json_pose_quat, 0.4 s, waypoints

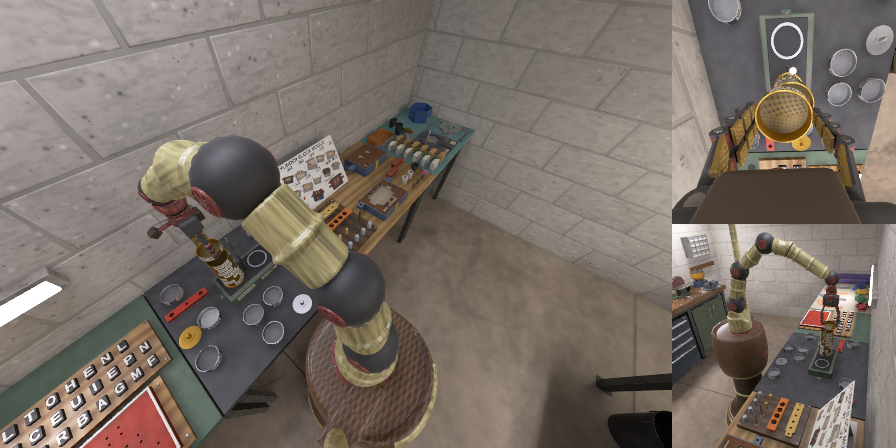R 639 100 292, 0 0 -100, -100 0 0, 78. Base. Camera 26 135 961, 40 -48 -79, -77 -64 0
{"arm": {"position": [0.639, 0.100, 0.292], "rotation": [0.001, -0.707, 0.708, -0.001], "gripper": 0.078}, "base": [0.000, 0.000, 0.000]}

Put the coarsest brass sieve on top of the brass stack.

{"arm": {"position": [0.626, 0.100, 0.288], "rotation": [-0.001, -0.707, 0.707, 0.002], "gripper": 0.069}}
